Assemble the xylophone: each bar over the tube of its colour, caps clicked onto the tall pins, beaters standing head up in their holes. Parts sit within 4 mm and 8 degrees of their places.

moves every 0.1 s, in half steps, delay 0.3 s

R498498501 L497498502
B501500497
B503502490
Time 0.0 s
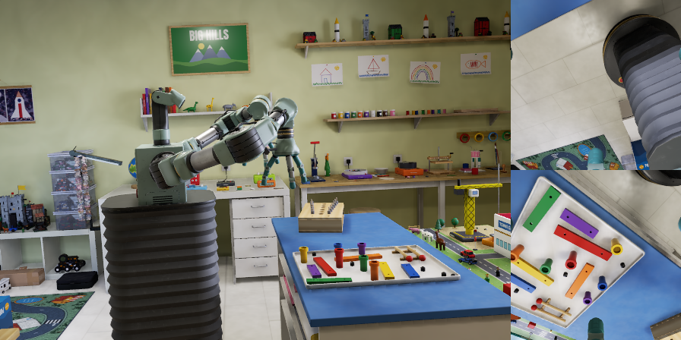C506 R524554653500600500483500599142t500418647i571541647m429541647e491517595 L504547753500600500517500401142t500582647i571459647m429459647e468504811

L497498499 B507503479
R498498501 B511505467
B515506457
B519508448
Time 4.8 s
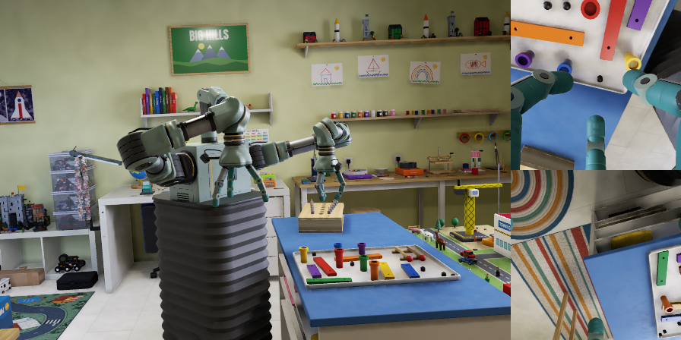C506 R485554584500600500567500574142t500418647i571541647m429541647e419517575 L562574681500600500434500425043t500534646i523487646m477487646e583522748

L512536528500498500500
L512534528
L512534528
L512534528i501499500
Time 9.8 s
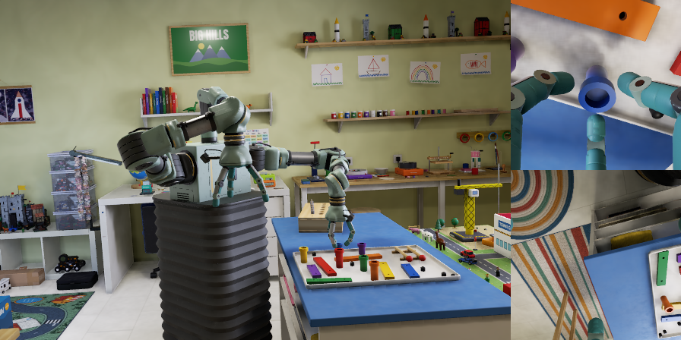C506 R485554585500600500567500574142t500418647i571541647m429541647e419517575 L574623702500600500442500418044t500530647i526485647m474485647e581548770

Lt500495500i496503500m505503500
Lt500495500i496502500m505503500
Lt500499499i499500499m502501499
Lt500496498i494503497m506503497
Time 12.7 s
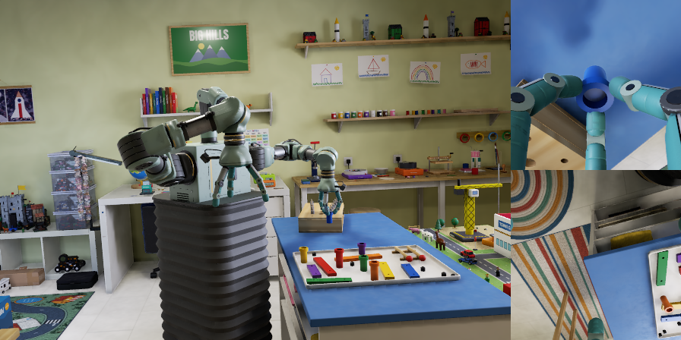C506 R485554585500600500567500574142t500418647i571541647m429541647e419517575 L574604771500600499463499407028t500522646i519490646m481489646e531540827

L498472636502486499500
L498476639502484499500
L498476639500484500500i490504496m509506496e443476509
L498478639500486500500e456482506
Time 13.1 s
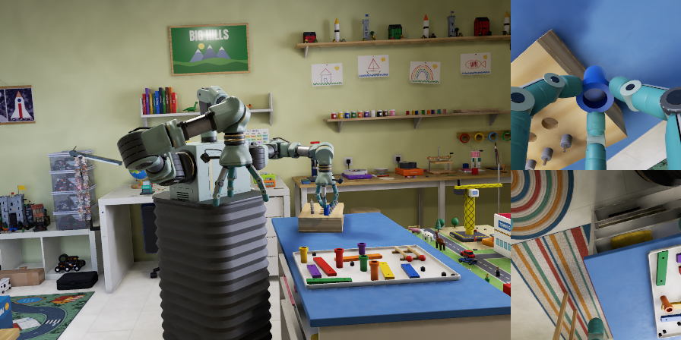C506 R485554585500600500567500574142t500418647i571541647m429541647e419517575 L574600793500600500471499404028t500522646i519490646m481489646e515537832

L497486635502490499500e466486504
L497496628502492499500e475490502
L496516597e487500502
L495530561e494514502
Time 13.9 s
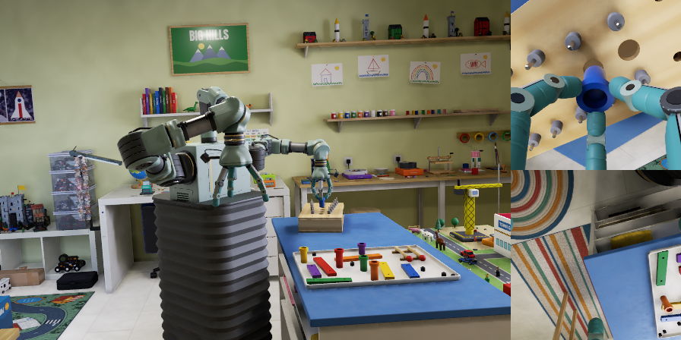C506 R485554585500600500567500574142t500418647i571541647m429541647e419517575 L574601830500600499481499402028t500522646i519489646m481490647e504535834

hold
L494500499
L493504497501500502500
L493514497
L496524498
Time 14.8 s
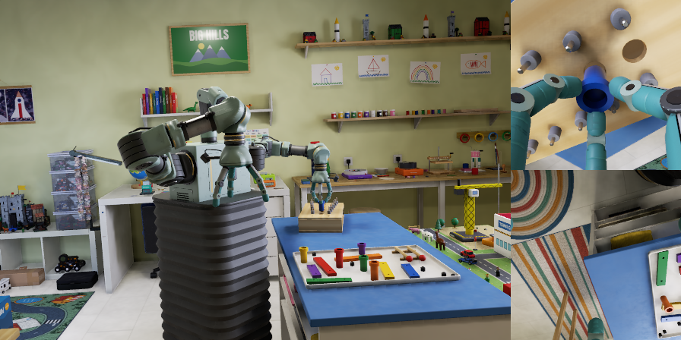C506 R485554585500600500567500574142t500418647i571541647m429541647e419517575 L574606830499600500481500402028t500522646i519489646m481490647e505537834

L497528499e502522499
L497522499
hold
L498504501
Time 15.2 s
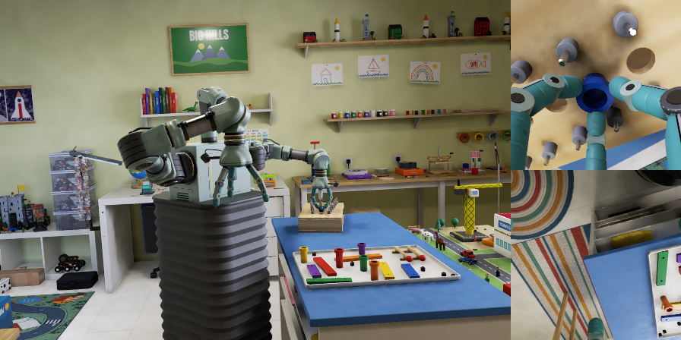C506 R485554585500600500567500574142t500418647i571541647m429541647e419517575 L574612830499600500481500402028t500522646i519489646m481490647e505541834

hold
Li491505496m510505496
hold
hold
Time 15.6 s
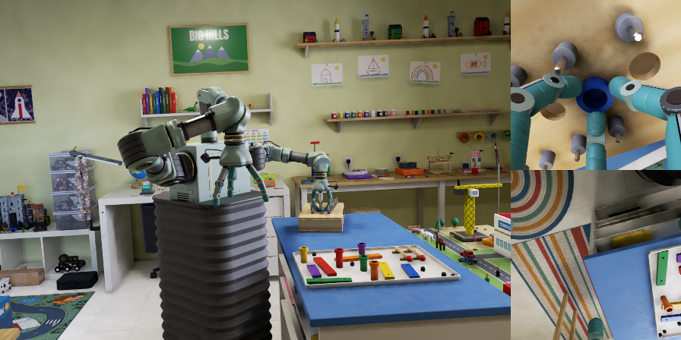C506 R485554585500600500567500574142t500418647i571541647m429541647e419517575 L574614830499600500481500402028t500522646i519489646m481490647e505542834

Lt500496499i495503498m505503498
Lt500501500i499500500m500501500
Lt500502500i501499500m499500500
Lt500503500i502498500m498499500
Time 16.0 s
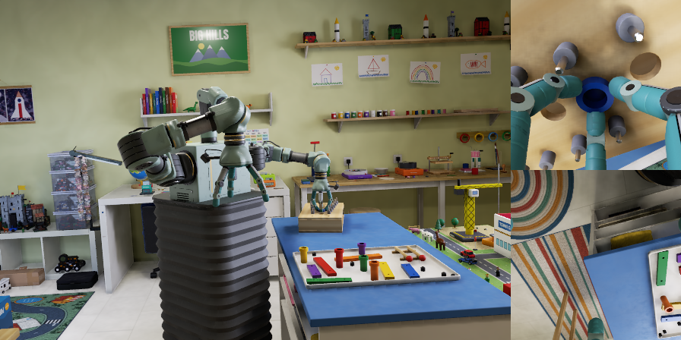C506 R485554585500600500567500574142t500418647i571541647m429541647e419517575 L574614830499600500481500402028t500522646i519489646m481489647e505542834

Lt500503500i503498500m497498500
Lt500505500i505497500m495497500
Li504498500
hold
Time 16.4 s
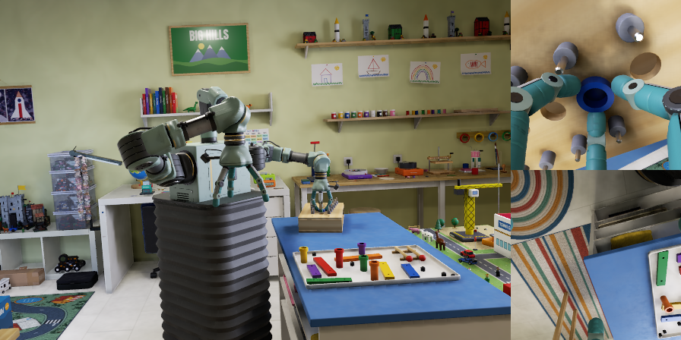C506 R485554585500600500567500574142t500418647i571541647m429541647e419517575 L574614830499600500481500402033t500525647i521488647m479488647e505542834

hold
hold
L497486499
L497464499
L499436484t500501500i501499500m499499500
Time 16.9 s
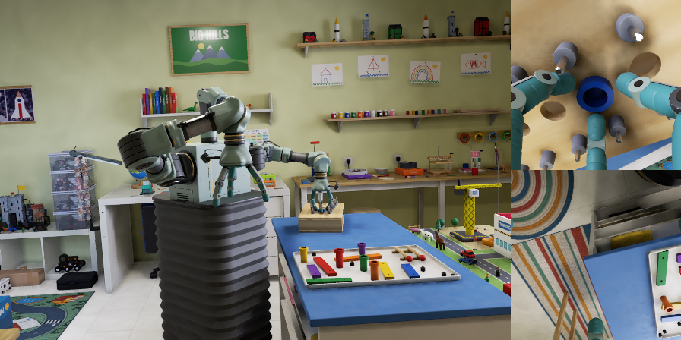C506 R485554585500600500567500574142t500418647i571541647m429541647e419517575 L574614830499600500481500402042t500529647i525486647m475486647e505542834

L502414460e502462499
L504416425e511470498
L506438395
L508466373
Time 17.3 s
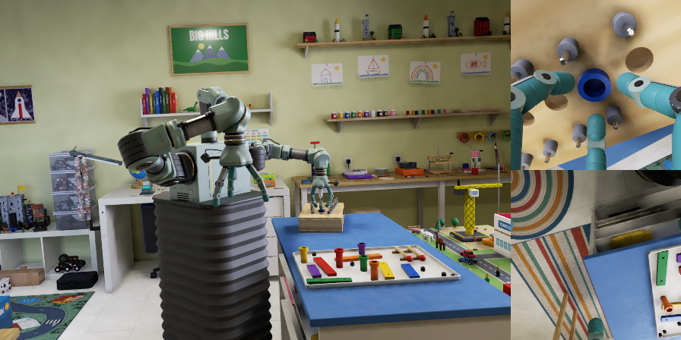C506 R485554585500600500567500574142t500418647i571541647m429541647e419517575 L574606828499600500481500402044t500530647i526485647m474485647e505537834

L509490363500498500500
L510502358e569520487
L510508358497496499500e574524484
L510508358e586528478
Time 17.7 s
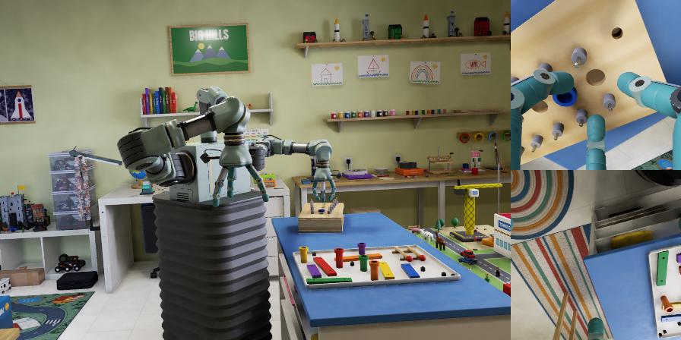C506 R485554585500600500567500574142t500418647i571541647m429541647e419517575 L576599808499600501481501402044t500530647i526485647m474485647e510535833

L508510359e596526471
L508508359500498500500
L508508359
L508508359500496500500
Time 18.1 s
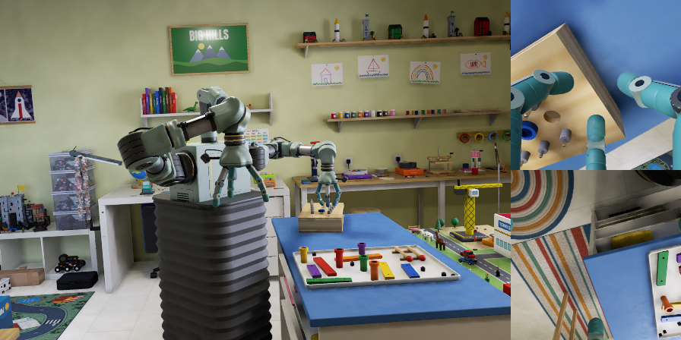C506 R485554585500600500567500574142t500418647i571541647m429541647e419517575 L578601785499600500483500401044t500530647i526485647m474485647e524539830

L510508358
L510508358499496498500
L508508359
L509508361499496498500
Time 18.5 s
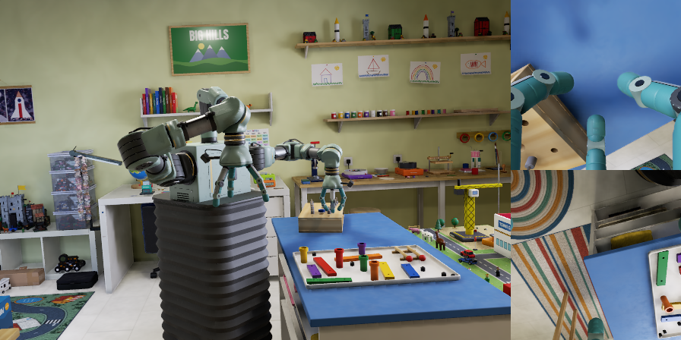C506 R485554585500600500567500574142t500418647i571541647m429541647e419517575 L579602761499600501484501401044t500530647i526485647m474485647e543541821

L509508361
L511510360
L510508358497498499500e595500373
L510510358e584498368
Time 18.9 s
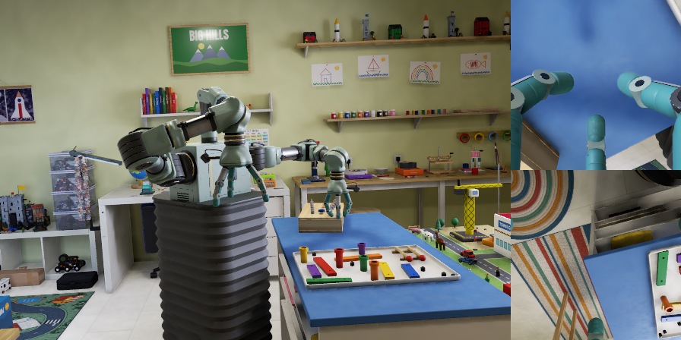C506 R485554585500600500567500574142t500418647i571541647m429541647e419517575 L581604738500600501486501401044t500530647i526485647m474485647e561541805

L508508359499496498500
L509508361
L508508359500496500500
L510508358
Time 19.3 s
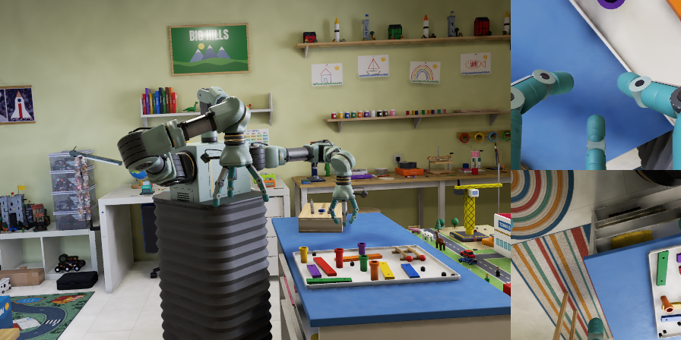C506 R485554585500600500567500574142t500418647i571541647m429541647e419517575 L583606714500600500487500401044t500530647i526485647m474485647e576541783

L510508358
L509510361499498498500
L509510361
L509512363499496498500
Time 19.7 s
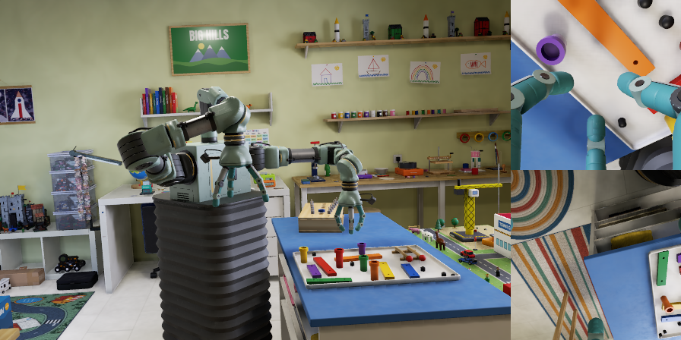C506 R485554584500600500567500574142t500418647i571541647m429541647e419517575 L585608690499600501489501401044t500530647i526485647m474485647e584542760

L509512363
L508518383
L505524415
L504524452
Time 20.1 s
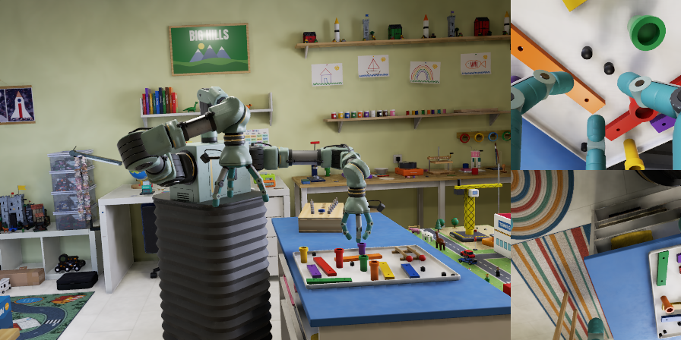C506 R485554584500600500567500574142t500418647i571541647m429541647e419517575 L587611667500600501491501400044t500530647i526485647m474485647e585544736

L501516480
hold
L499500503
hold
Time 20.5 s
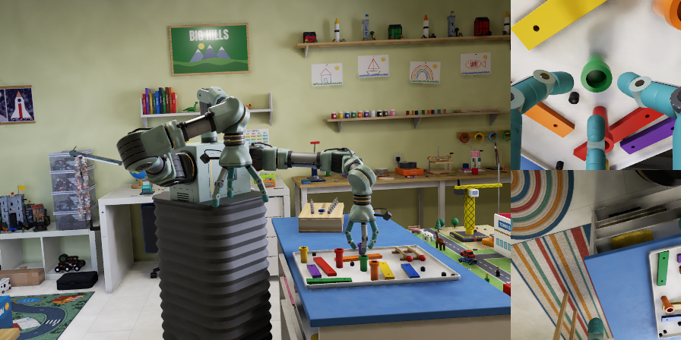C506 R485554584500600500567500574142t500418647i571541647m429541647e418517575 L588615655500600501491501400044t500530647i526485647m474485647e583547725

hold
hold
hold
L499504506
L499512506
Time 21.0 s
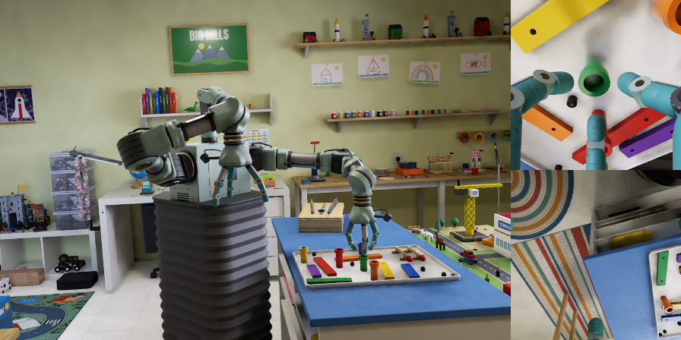C506 R485554584500600500567500574142t500418647i571541647m429541647e418517575 L588615655500600500491500400044t500530647i526485647m474485647e583547725

L499522506
L499528506
L498528504
L499522503
L498514501
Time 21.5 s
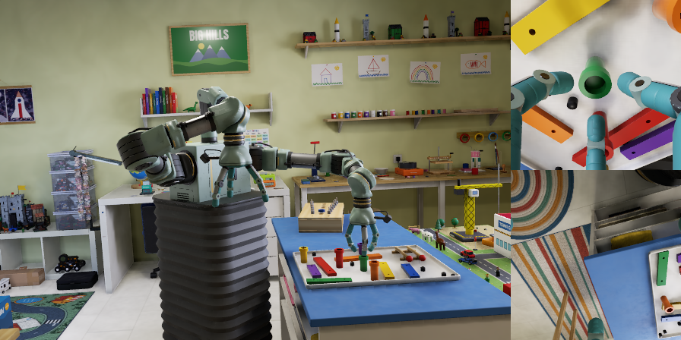C506 R485554584500600500567500574142t500418647i571541647m429541647e418517575 L588617655500600500491500400044t500530647i526485647m474485647e583549725

hold
hold
Lt500496500i496502500m505502500
Lt500495500i496503500m506503499
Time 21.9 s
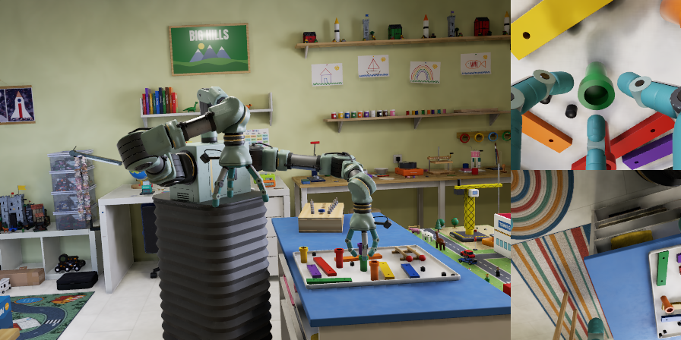C506 R485554584500600500567500574142t500418647i571541647m429541647e418517575 L588621655500600500491500400044t500530647i526485647m474485647e583551725

Lt500495500i496503500
Lt500495500i496503500m505503500
Lt500495500i495502500m504503500
Lt500495500i495502500m504502500
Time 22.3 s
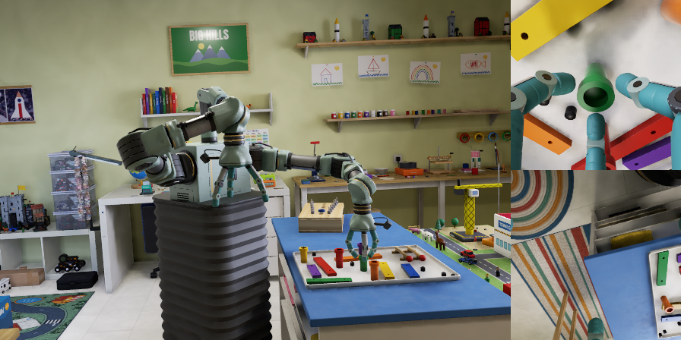C506 R485554584500600500567500574142t500418647i571541647m429541647e418517575 L588622655500600500491500400037t500526647i523487647m478487647e583551725

Lt500499499i499501499m501501499
Lt500496498i495503497m506503497
Lt500493496i491506495m510506495
Lt500492497i490506496
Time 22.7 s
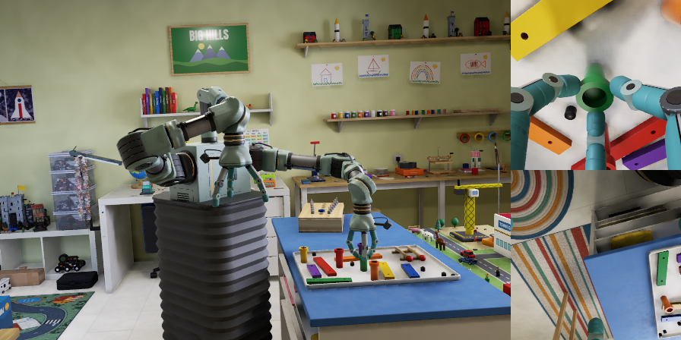C506 R485554584500600500567500574142t500418647i571541647m429541647e418517575 L588622655500600500491500400029t500522647i520488647m481489647e583551725

hold
hold
L499474506
L498454516
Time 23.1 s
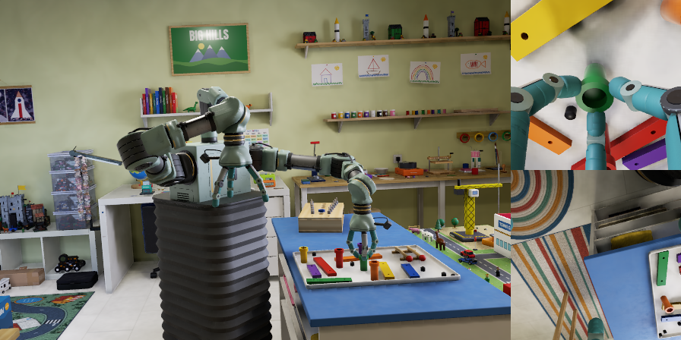C506 R485554584500600500567500574142t500418647i571541647m429541647e418517575 L588622655500600500491500400027t500521646i520489646m482490646e583551725

L496442551
L492448592500496500500
L490458625500492500500
L489466640498488501500
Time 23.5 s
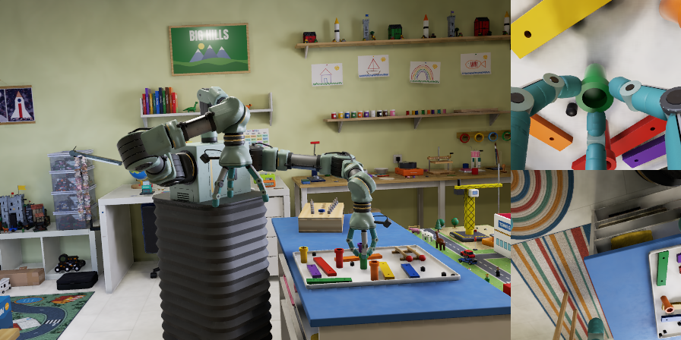C506 R485554584500600500567500574142t500418647i571541647m429541647e418517575 L588618656500600500491500400027t500521646i520489646m482490646e583547728

L489470645498484501500
L489474645500480500500
L489474645501478502500
L488476643501478502500m510504496
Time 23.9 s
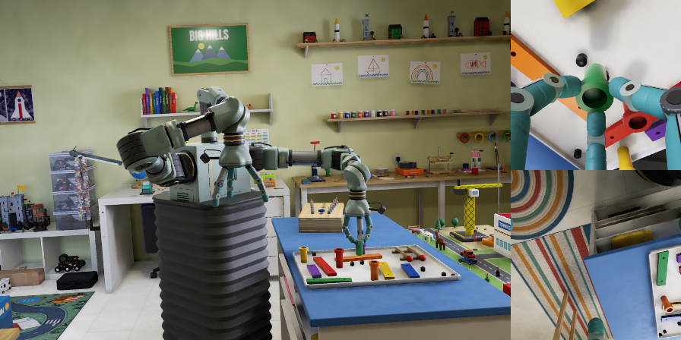C506 R485554584500600500567500574142t500418647i571541647m429541647e418517575 L586611676500600500496500400027t500521646i520489646m482490646e585544750

L487476644501478502500
L488476643500478500500
L488474643502478499500
L488474643503478501500
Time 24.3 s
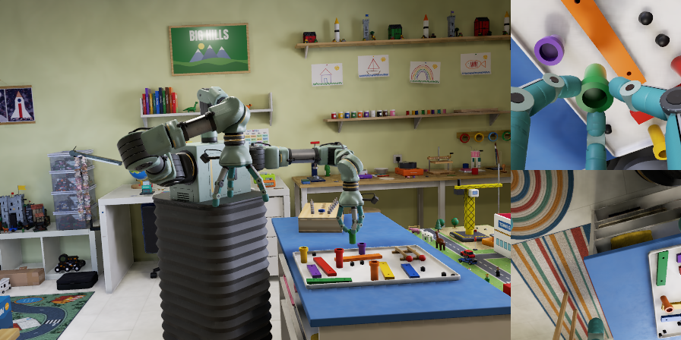C506 R485554584500600500567500574142t500418647i571541647m429541647e419517575 L585607700500600499508499400027t500521646i520489646m482489646e580542774

L488474643501478502500
L487476642501478502500
L488476643500478500500
L487476642502478499500
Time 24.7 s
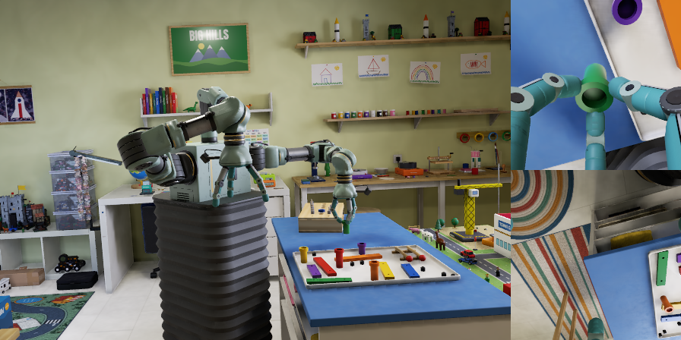C506 R485554585500600500567500574142t500418647i571541647m429541647e419517575 L584603724500600500520500402027t500521646i520489646m482489646e568541796

L488474643502478499500
L487474642500478500500e392502580
L487476644501478502500e391502571
L488476643501478502500e395502562
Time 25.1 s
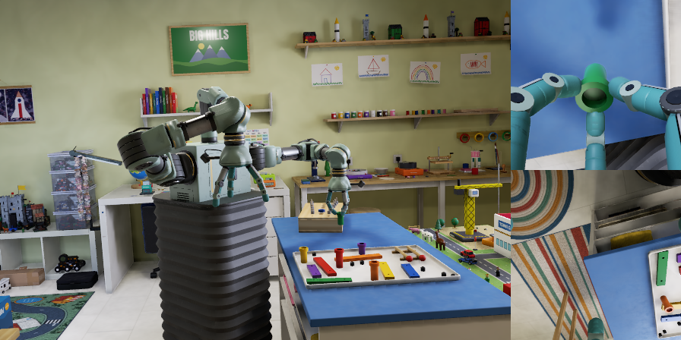C506 R485554585500600500567500574142t500418647i571541647m429541647e419517575 L582599748500600499533499406027t500521646i520489646m482489646e551540814

L488474643503478501500e399498554
L487474642502478499500
L487474642502478499500
L487476642500478500500
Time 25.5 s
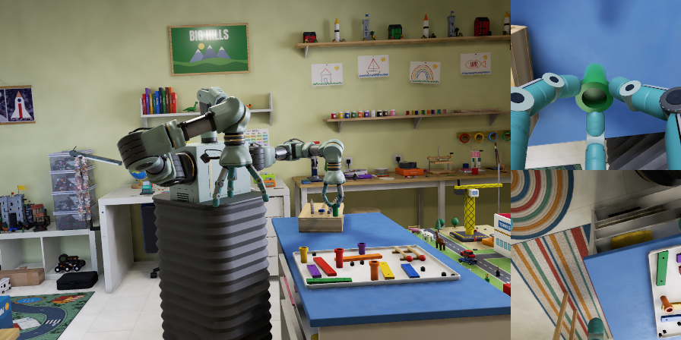C506 R485554585500600500567500574142t500418647i571541647m429541647e419517575 L581596772500600499545500411027t500521646i520489646m482489646e532541826

L488474643500478500500e427482521
L488474643500478500500i490506495m509505496
L487474644502478499500
L486478643502480499500
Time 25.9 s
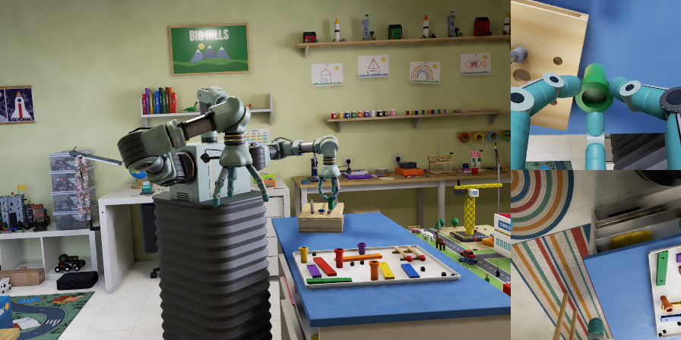C506 R485554585500600500567500574142t500418647i571541647m429541647e419517575 L579592795500600499556499417027t500521646i520489646m482489646e517538832

L487484642502484499500e465480505
L488500639501488502500e475490502
L490530625503492501500e487510502
L490562603e497528502
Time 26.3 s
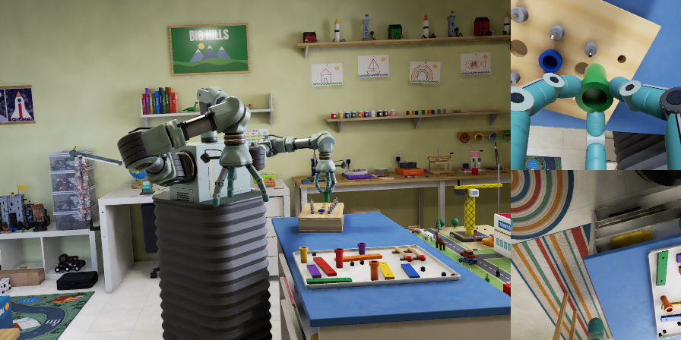C506 R485554585500600500567500574142t500418647i571541647m429541647e419517575 L578588819500600499566499424027t500521646i520489646m482489646e508534833

L493574568502498499500
L495570535
L496544512
hold
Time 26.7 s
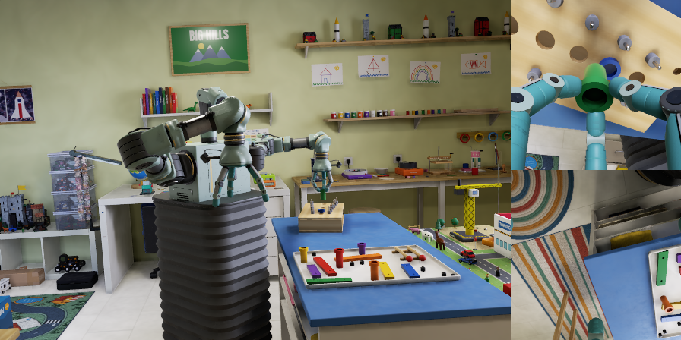C506 R485554585500600500567500574142t500418647i571541647m429541647e419517575 L577594840500600500569500428027t500521646i520489646m482489646e507537834

hold
hold
L497498499
hold
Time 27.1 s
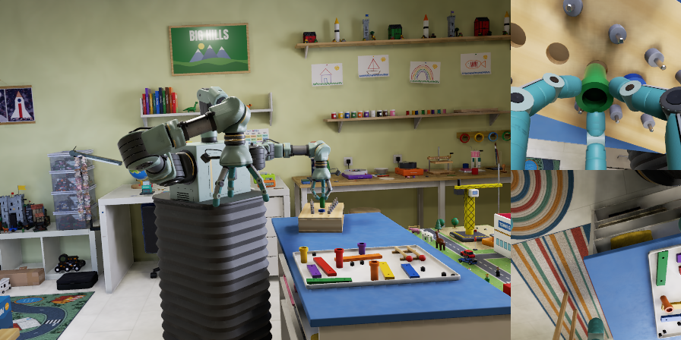C506 R485554585500600500567500574142t500418647i571541647m429541647e419517575 L577602843500600500569500428027t500521646i520489646m482489646e507540834

L498500497
L497502495501500502500
L496508493
L497518495
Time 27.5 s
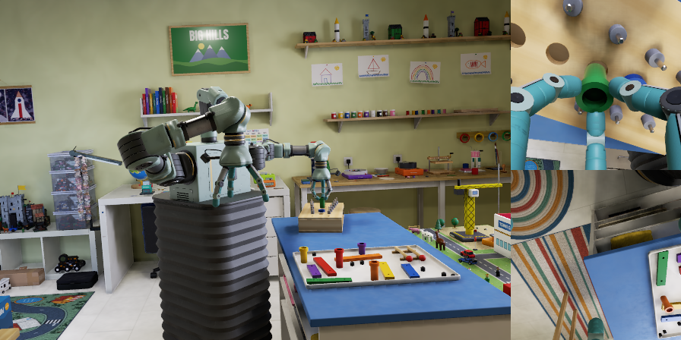C506 R485554585500600500567500574142t500418647i571541647m429541647e419517575 L577602843500600500569500428027t500521646i520489646m482489646e507540834

L496528498
L497536499
L498538501
L497536499e502526499
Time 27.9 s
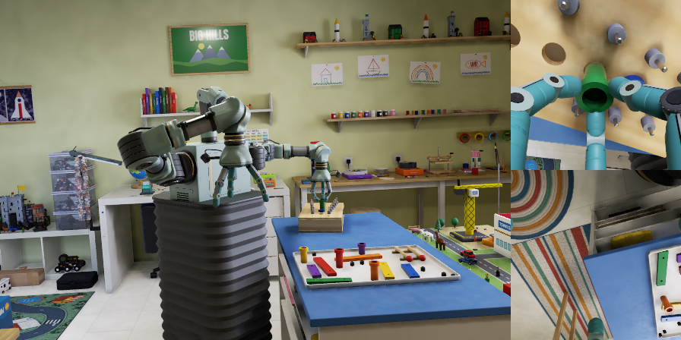C506 R485554585500600500567500574142t500418647i571541647m429541647e419517575 L576605842499600500569501428027t500521646i520489646m482489646e507542834

L497530499e499526498
L497526499
L497516499
hold
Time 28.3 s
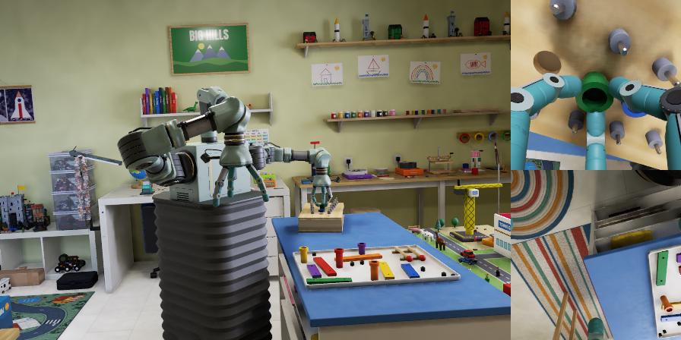C506 R485554585500600500567500574142t500418647i571541647m429541647e419517575 L576612842499600500569501428027t500521646i520489646m482489646e507546834

Lm509504497
hold
hold
Lt500497499i495503498m505502498
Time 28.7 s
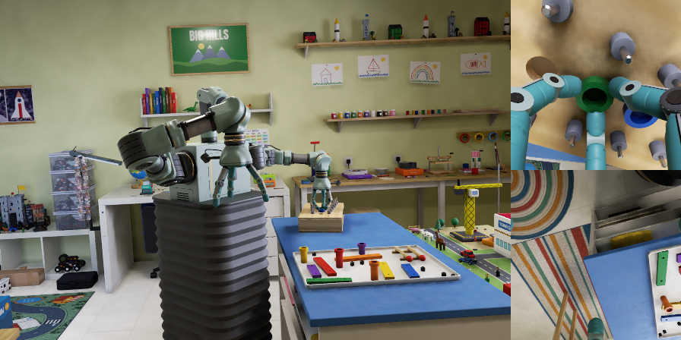C506 R485554585500600500567500574142t500418647i571541647m429541647e419517575 L576614842499600500569501428027t500521646i520489646m482489646e507547834

Lt500501500i499500500m500500499
Lt500502500i501499500m499499500
Lt500503500i502499500m498499500
Lt500503500i503498500m497498500
